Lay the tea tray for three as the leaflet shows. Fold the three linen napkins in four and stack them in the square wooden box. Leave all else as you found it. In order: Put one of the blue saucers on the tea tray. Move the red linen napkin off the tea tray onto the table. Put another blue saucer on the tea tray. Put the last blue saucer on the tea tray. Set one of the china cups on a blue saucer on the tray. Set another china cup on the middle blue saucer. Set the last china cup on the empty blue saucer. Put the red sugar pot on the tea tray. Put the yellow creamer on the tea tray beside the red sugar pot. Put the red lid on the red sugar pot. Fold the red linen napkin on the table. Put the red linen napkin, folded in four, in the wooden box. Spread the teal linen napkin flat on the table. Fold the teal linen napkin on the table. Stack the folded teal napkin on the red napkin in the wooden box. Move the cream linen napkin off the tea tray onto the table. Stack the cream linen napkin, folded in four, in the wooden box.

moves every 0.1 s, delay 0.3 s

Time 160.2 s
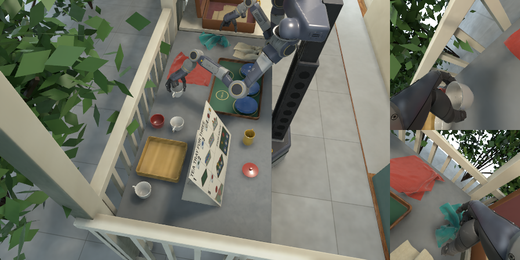C555 R550777654500600500402500517062t515494624i515599625m506544574r490540566l479539560e622777620 L470789531497594466600501494065t515494624i524414626m506414625r490458556l478458551e553755491

L527499513501518500500
L528499513500518499500
L527500512500518499500e518503489
L527500512500518500500e518502489
L527499513500518500500e517502490
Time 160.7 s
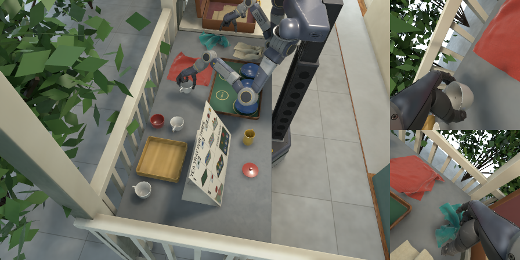C555 R550777654500600500402500517062t515494624i515599625m506544574r490540566l479539560e622777620 L484788538486594469592500460065t515494624i524414626m506414625r490458556l478458551e565760486

L527499513500518500500e515500490
L527499512500517499500
L527499512500517499500
L526499512500518500500
L526500512501518500500
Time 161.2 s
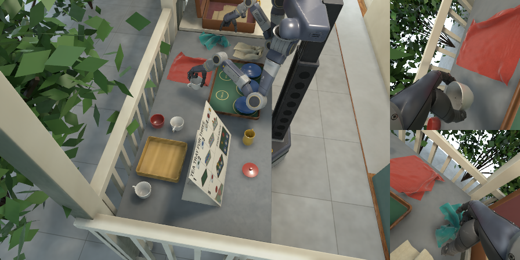C555 R550777654500600500402500517062t515494624i515599625m506544574r490540566l479539560e622777620 L498789545476594475573500431065t515494624i524414626m506414625r490458556l478458551e575761480

L527500512501518499500
L527499512500518499500
L526499512500518500500
L526499513500518500500
L525500512500516500500
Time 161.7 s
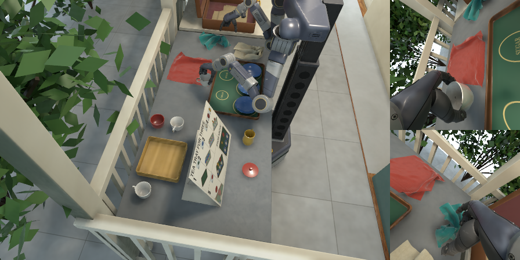C555 R550777654500600500402500517062t515494624i515599625m506544574r490540566l479539560e622777620 L512789552469594485545500411065t515494624i524414626m506414625r490458556l478458551e580757473

L516500507500510500500
hold
hold
hold
hold
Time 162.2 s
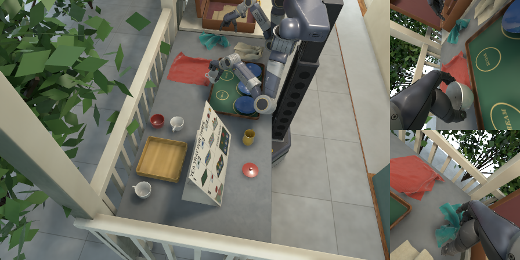C555 R550777654500600500402500517062t515494624i515599625m506544574r490540566l479539560e622777620 L523789557466594493520500402065t515494624i524414626m506414625r490458556l478458551e580754468

hold
L512499505500508500500
L523499511500515500500
L526499513500518500500
L526499512500518500500
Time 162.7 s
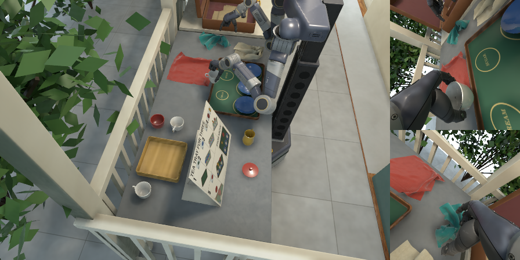C555 R550777654500600500402500517062t515494624i515599625m506544574r490540566l479539560e622777620 L525789558466594495516500401065t515494624i524414626m506414625r490458556l478458551e579752468

L526499512500518500500
L526499513501518500500
L526499513500518499500
L526499512500518499500
L526500512500518500500
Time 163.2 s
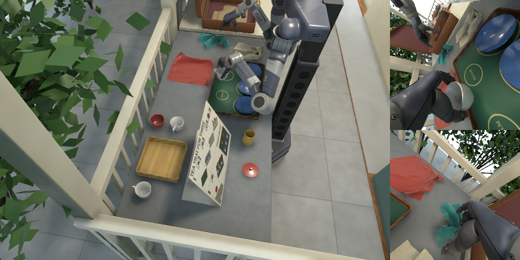C555 R550777654500600500402500517062t515494624i515599625m506544574r490540566l479539560e622777620 L539789565466594506481500402065t515494624i524414626m506414625r490458556l478458551e574747465

L525500513500518500500
L525499513500518500500
L525499512500518500500
L526499512500518500500
L525500513500518500500
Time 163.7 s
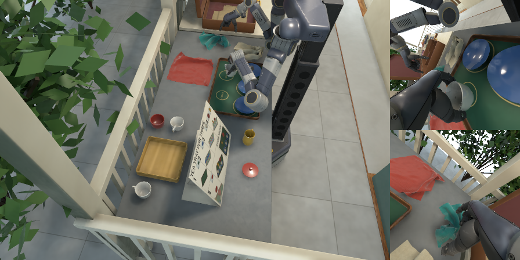C555 R550777654500600500402500517062t515494624i515599625m506544574r490540566l479539560e622777620 L553789572470594517449500414065t515494624i524414626m506414625r490458556l478458551e564743467

L525500513500518500500
L525500513501518499500
L526501513501518499500
L526502513500517500500
L525503513500517500500
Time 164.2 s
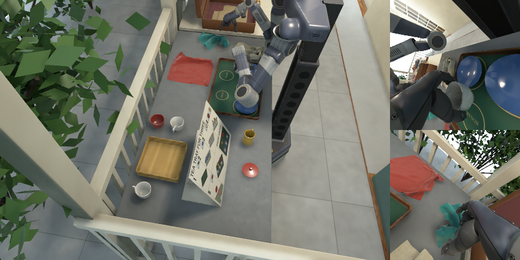C555 R550777654500600500402500517062t515494624i515599625m506544574r490540566l479539560e622777620 L567789580478594527423500437065t515494624i524414626m506414625r490458556l478458551e554743476

L525504512500518500500
L523506512500517500500
L521507511500515500500
L517508508500512500500
L512508505500508500500
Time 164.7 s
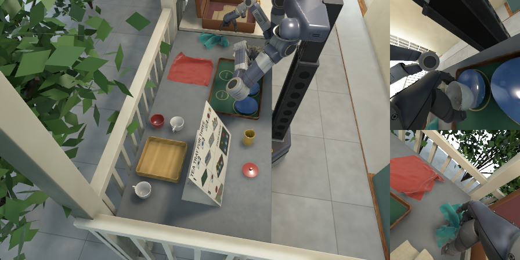C555 R550777654500600500402500517062t515494624i515599625m506544574r490540566l479539560e622777620 L581791587488594532406500466065t515494624i524414626m506414625r490458556l478458551e545745490

L507507503501504500500
L503505501
L501502500500500500500
hold
hold
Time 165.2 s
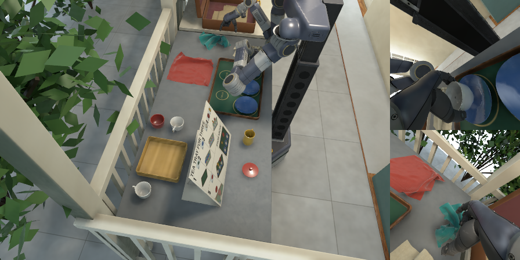C555 R550777654500600500402500517062t515494624i515599625m506544574r490540566l479539560e622777620 L586795590493594534402500479065t515494624i524414626m506414625r490458556l478458551e544747497

hold
L501500499
hold
L500500499
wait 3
L501500499
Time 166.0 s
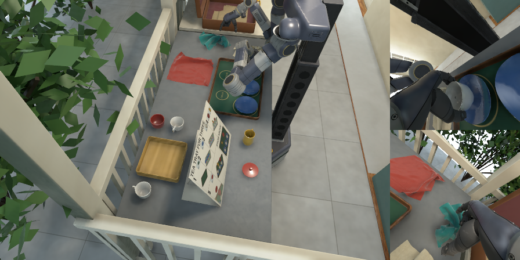C555 R550777654500600500402500517062t515494624i515599625m506544574r490540566l479539560e622777620 L586796589493594533402500479065t515494624i524414626m506414625r490458556l478458551e544747496

L502502499
L502505500
L502506500
L502507499
L502507499
L501505499
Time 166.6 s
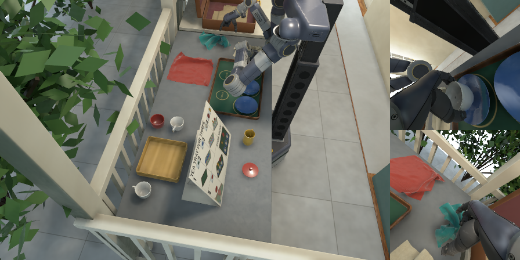C555 R550777654500600500402500517062t515494624i515599625m506544574r490540566l479539560e622777620 L586798589493594534402500479065t515494624i524414626m506414625r490458556l478458551e544748496

L501503500
hold
Lt502481499r500499499
hold
hold
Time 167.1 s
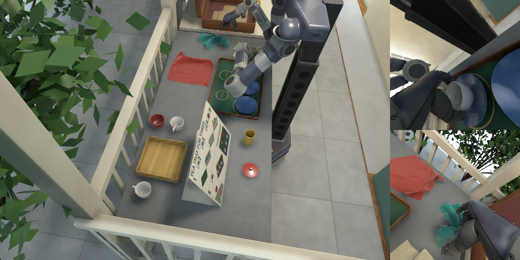C555 R550777654500600500402500517062t515494624i515599625m506544574r490540566l479539560e622777620 L587800589493594534402500479065t515494624i524414626m506414625r490458556l478458551e545749496

L501500499
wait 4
L501500500t500491500i499505500m500504500
Lt501500500i500501500m500501500
Lt500502500i500499500m500499500
Lt500502500i500497500m500497500
Lt500503500i500496500m500496500
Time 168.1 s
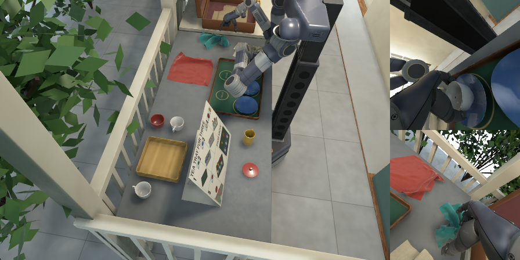C555 R550777654500600500402500517062t515494624i515599625m506544574r490540566l479539560e622777620 L587801589493594533402500479066t516495624i524414626m506414626r490457556l478458551e545749496

Lt500507500i500492500m500491500r500501502l500501502
Lt499511500i500490501m500487500r501503503l500501504
Lr500502506l500501503
Li500494499r500501504l501501505
hold
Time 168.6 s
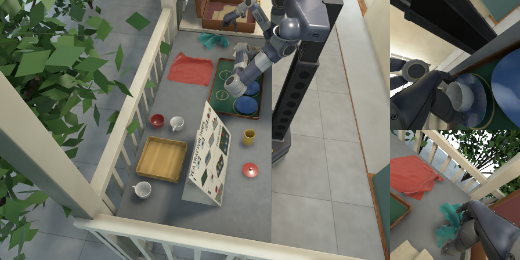C555 R550777654500600500402500517062t515494624i515599625m506544574r490540566l479539560e622777620 L587801589493594534402500479085t516504625i524404626m507404626r490459558l478459553e545749496

Lr500500502l501501504
Lr500500502l500500502
Lr500500502
Lr500500502l500500501
Lr500500502
L501498499t500501500i500495499m500499500r500500502
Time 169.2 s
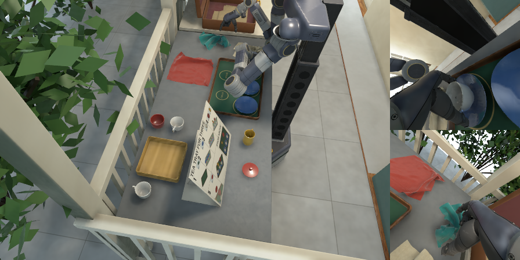C555 R550777654500600500402500517062t515494624i515599625m506544574r490540566l479539560e622777620 L587801589493594533402500479093t515508624i524402627m507398626r490460564l478461559e545749496

L500494499
L500488499t500502500i500495499m500498500
L500482499i500497499
L500478498t500502499i500497499m500497500
L500477498e492490501
L500480498t500502499
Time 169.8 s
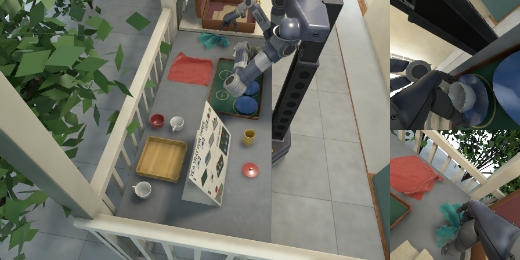C555 R550777654500600500402500517062t515494624i515599625m506544574r490540566l479539560e622777620 L586796589493594534402500479096t515510624i524397625m507397626r490460566l478461560e544748496

L500486499m500499500
L501492500
hold
hold
hold
